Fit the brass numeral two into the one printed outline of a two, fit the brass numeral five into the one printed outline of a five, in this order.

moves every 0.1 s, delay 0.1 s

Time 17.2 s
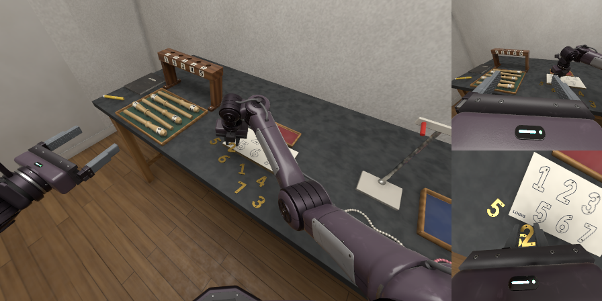C548 R509640384505597525598499482028e544600298 L425581332543507590590508457110e422626223

R527500508500517500500
R527500508500518500500
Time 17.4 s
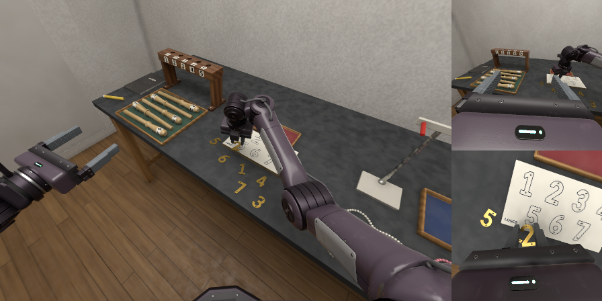C548 R515640386509596525595499470028e546600298 L425581332543507590590508457110e422626223

R526501507500517500500
R523501506501515500500
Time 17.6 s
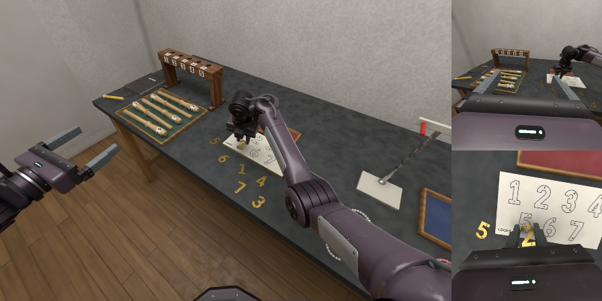C548 R520640388512597523590499456028e548599299 L425581332543507590590508457110e422626223

R520501505501514500500
R516502504500511499500
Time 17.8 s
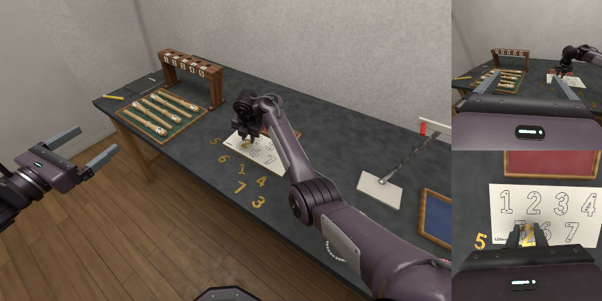C548 R525641389514596522584500446028e550599300 L425581332543507590590508457110e422626223

R512502503500509500500
R508501501500506500500
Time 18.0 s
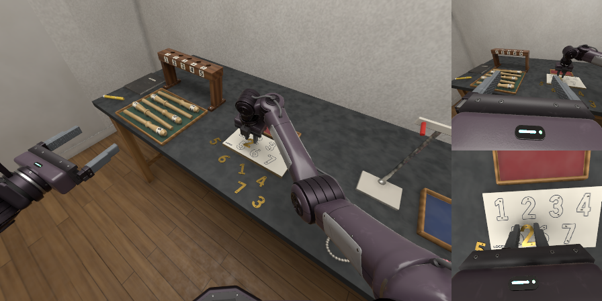C548 R528642391517596521580499440028e552598300 L425581332543507590590508457110e422626223

R505501500500503500500
hold
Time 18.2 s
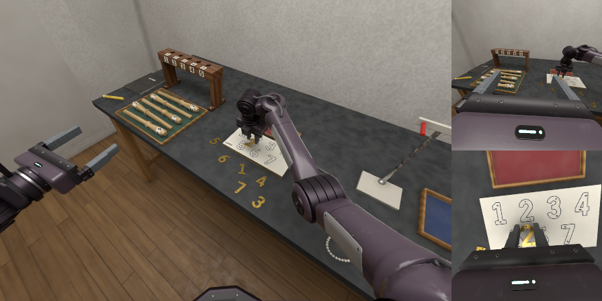C548 R530642391518596520577499437028e552598301 L425581332543507590590508457110e422626223

hold
hold
R503499501
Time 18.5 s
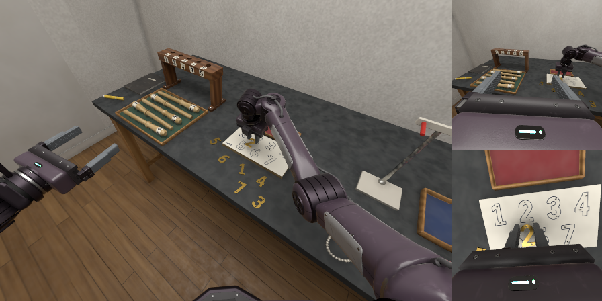C548 R530642391518596520577499436028e552597301 L425581332543507590590508457110e422626223

R506499504
R510499508
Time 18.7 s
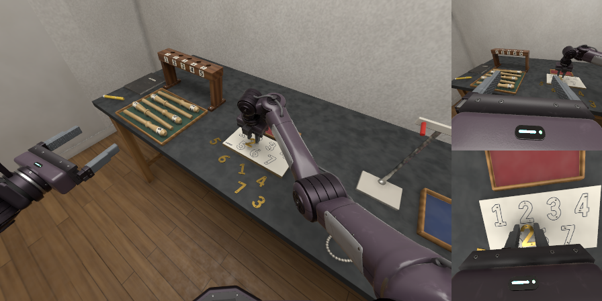C548 R531642392518596520577499436028e553597301 L425581332543507590590508457110e422626223

R512499511
R514499514
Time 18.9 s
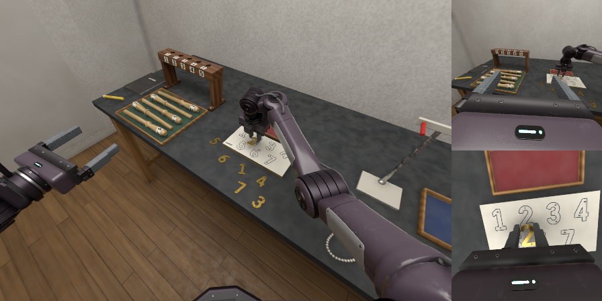C548 R533642394518596520577499436028e554595302 L425581332543507590590508457110e422626223

R514500515501501501500
R512502512
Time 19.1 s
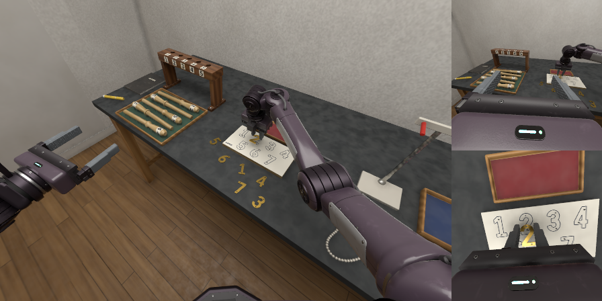C548 R535642397518596520577499436028e555592305 L425581332543507590590508457110e422626223

R509505508
R505505503500500500500
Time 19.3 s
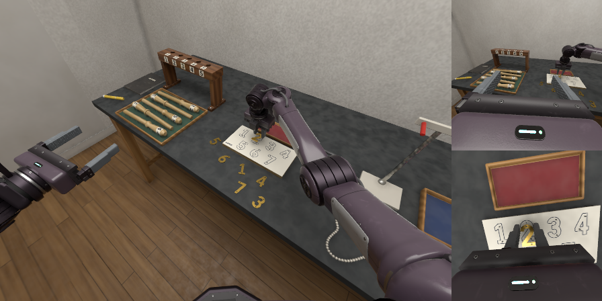C548 R538643400517596520576500435028e555588306 L425581332543507590590508457110e422626223

R502503500
R501501499
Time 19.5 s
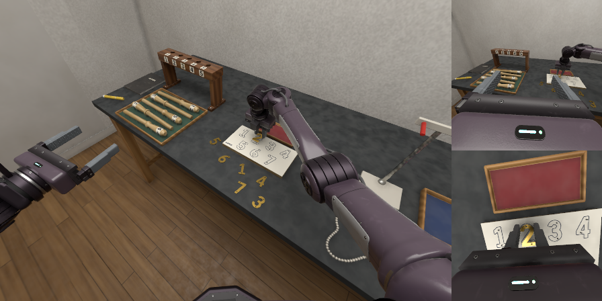C548 R539645401517597520576500435028e556587307 L425581332543507590590508457110e422626223

hold
hold
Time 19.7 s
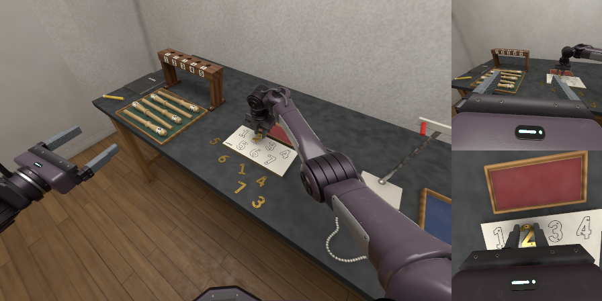C548 R539645402517596520576500435028e556587307 L425581332543507590590508457110e422626223

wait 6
R500499497
hold
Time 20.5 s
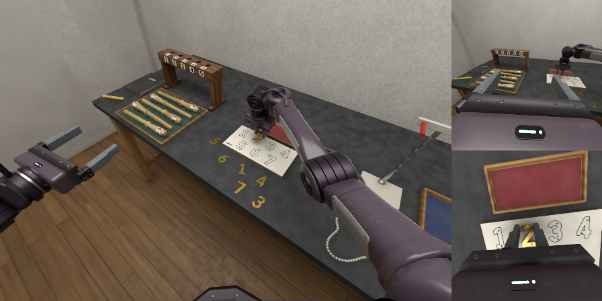C548 R539645401517597520576500435028e556587307 L425581332543507590590508457110e422626223

hold
hold
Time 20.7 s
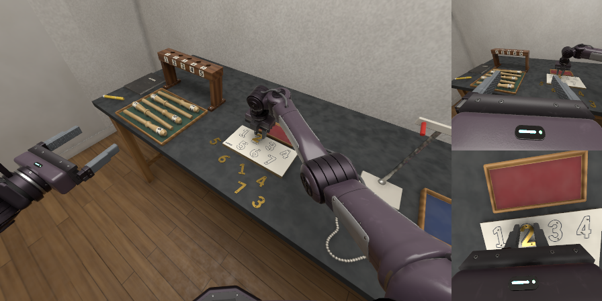C548 R539645401517597520576500436028e556587307 L425581332543507590590508457110e422626223

R500499499
R499500498
hold
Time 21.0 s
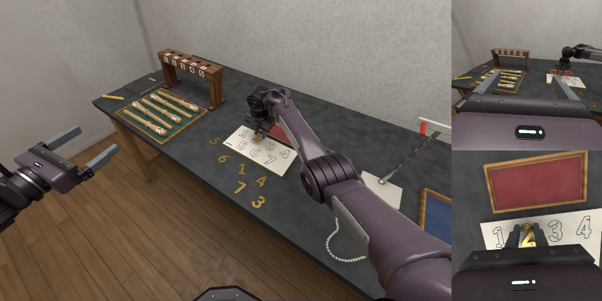C548 R539645401517597520576500435028e556587307 L425581332543507590590508457110e422626223

R500501497
R501502498
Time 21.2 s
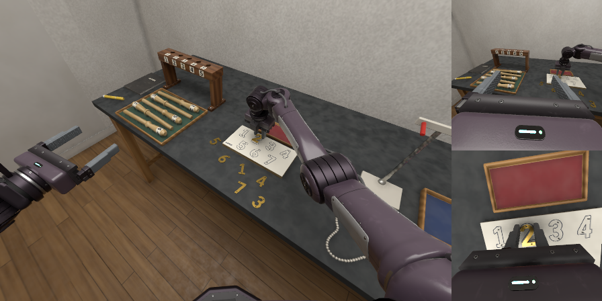C548 R538645401517597520576500435028e555587307 L425581332543507590590508457110e422626223

R501503498
R501502498
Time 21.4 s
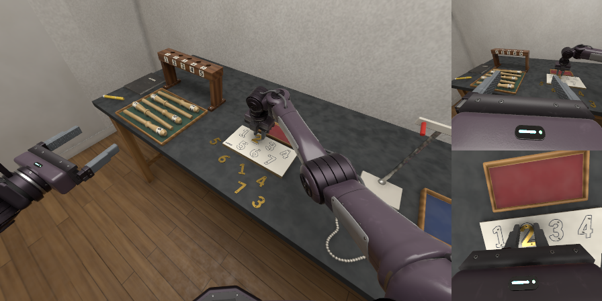C548 R538646401517597520576500436028e555587307 L425581332543507590590508457110e422626223

R501503498
hold
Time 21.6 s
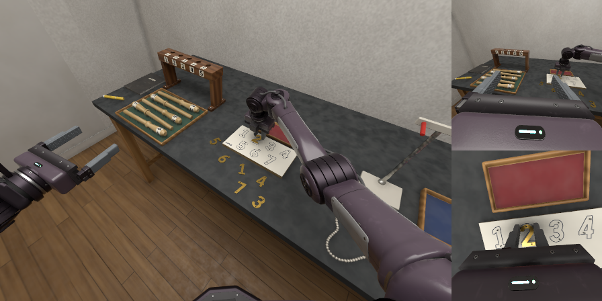C548 R538647401517596520576500435028e555588307 L425581332543507590590508457110e422626223

hold
R500499498500500500510
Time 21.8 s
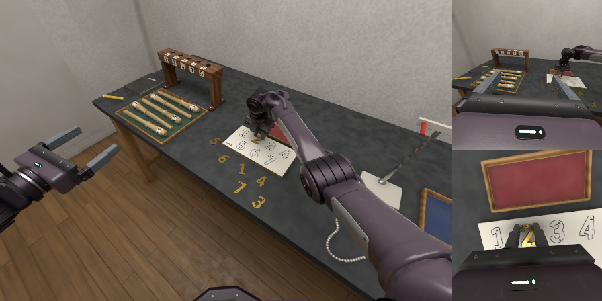C548 R538647401517597520576500435028e555588307 L425581332543507590590508457110e422626223

R500499499500500500509
hold
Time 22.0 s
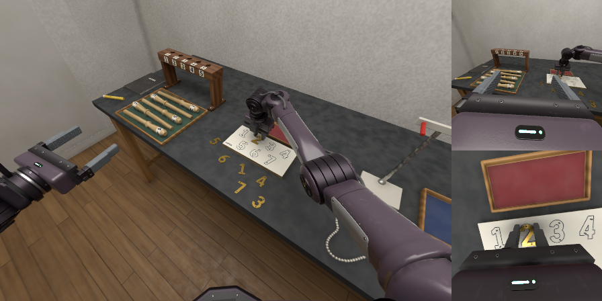C548 R538647401517597520576499435028e555588307 L425581332543507590590508457110e422626223

R501499498
hold
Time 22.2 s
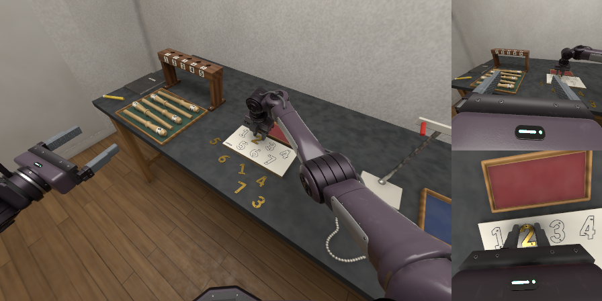C548 R538647401517597520576499436038e555587307 L425581332543507590590508457110e422626223

hold
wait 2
R501494498
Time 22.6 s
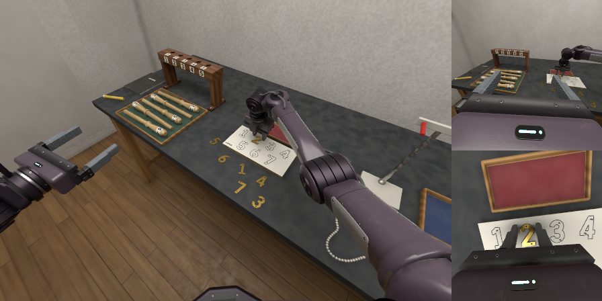C548 R538647401517597520576499436037e555587307 L425581332543507590590508457110e422626223

R500489498
R497486497501497500500
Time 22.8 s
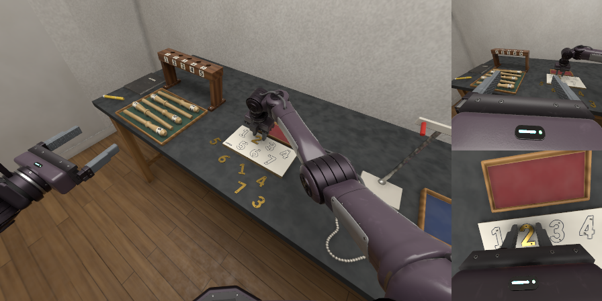C548 R538647401517597520576499436037e555587307 L425581332543507590590508457110e422626223

R494485496501493501525
R492488496501488500500
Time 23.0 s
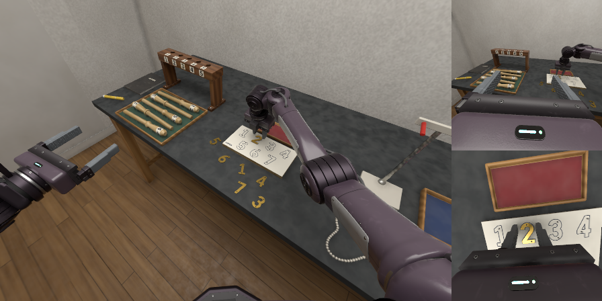C548 R537644401517596521578500437037e556588307 L425581332543507590590508457110e422626223

R489491496502485500500
R486493496502483500500
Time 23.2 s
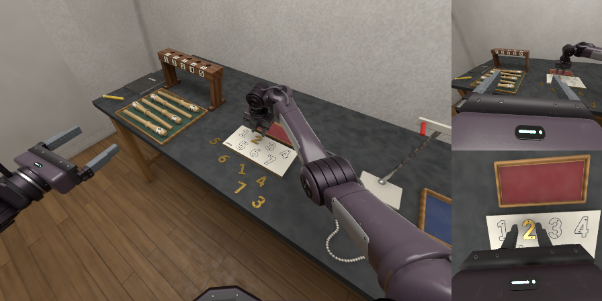C548 R536641400515596523583501444041e556589306 L425581332543507590590508457110e422626223

R485493497502483500500
R484495497503483500500
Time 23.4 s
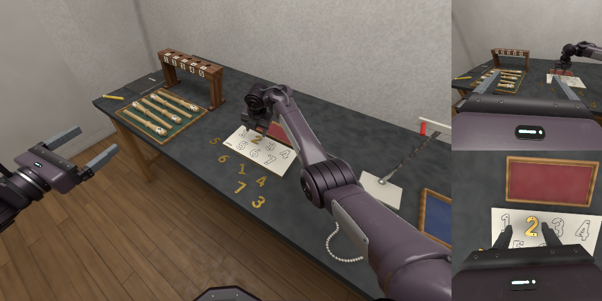C548 R532639400512596526589501455062e556590305 L425581332543507590590508457110e422626223

R482496497503483501500e499505498
R481497497502483501500e498503499
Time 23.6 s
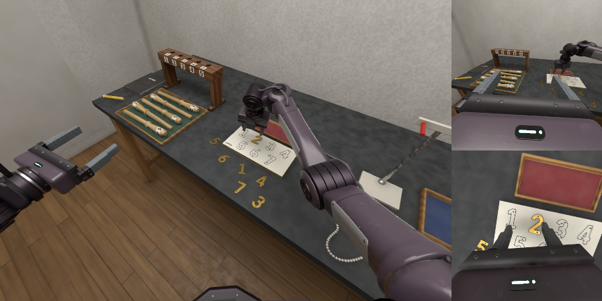C548 R529638399508595530595502467062e556591305 L425581332543507590590508457110e422626223

R480497497502482500500
R479498497503482500500
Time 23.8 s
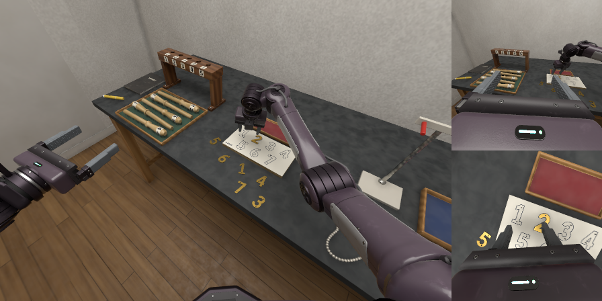C548 R525638399505595532597503477062e556592304 L425581332543507590590508457110e422626223

R479498497503483500500
R478500497502483500500
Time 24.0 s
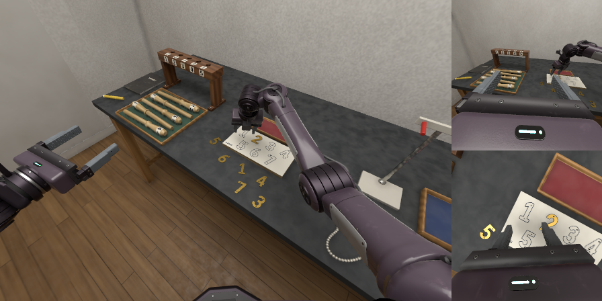C548 R521637399501594534600503491062e555592304 L425581332543507590590508457110e422626223

R476500497502483500500
R476501497503483501500
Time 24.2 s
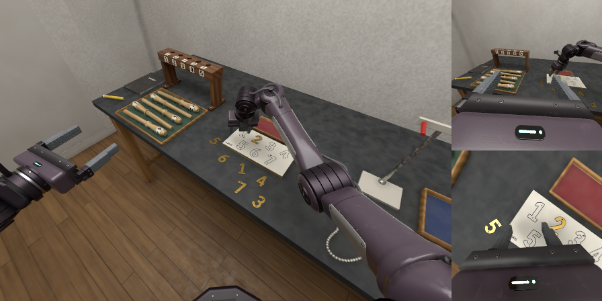C548 R514637398495593536600503508062e555592305 L425581332543507590590508457110e422626223

R475502497503483501500
R475504497502483500500
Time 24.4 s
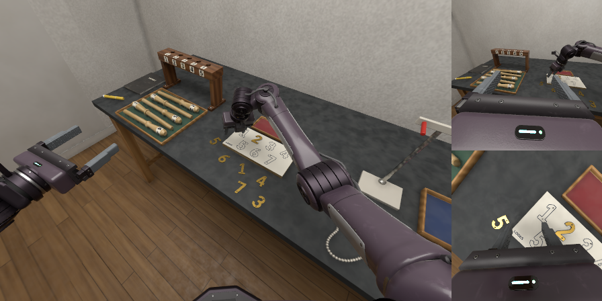C548 R509638398490592537598503521062e554591305 L425581332543507590590508457110e422626223

R474504497502483500500
R476505498503484501500
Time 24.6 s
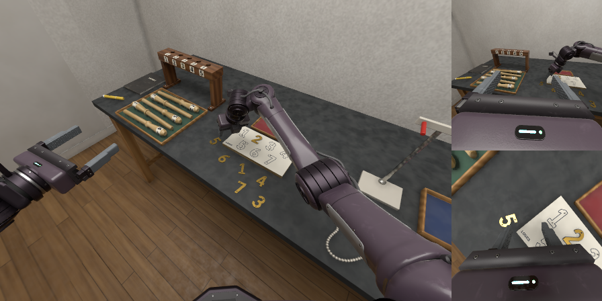C548 R503639398485592536594502534062e553590306 L425581332543507590590508457110e422626223

R478506498503486501500
R483509497502490500500
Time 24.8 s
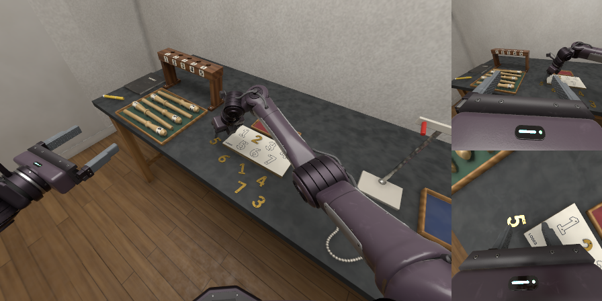C548 R497640397480591536589501545062e551589306 L425581332543507590590508457110e422626223

R487509498501493500500
R492508498
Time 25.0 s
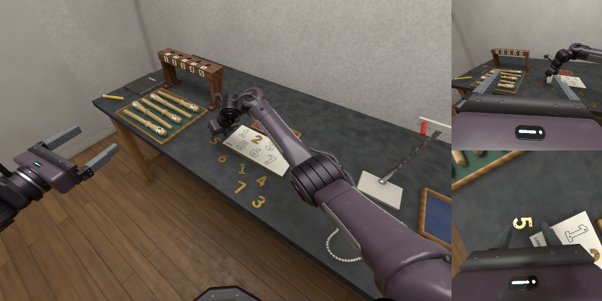C548 R493642397478591536585500552062e550588306 L425581332543507590590508457110e422626223

R496506498
R500504498
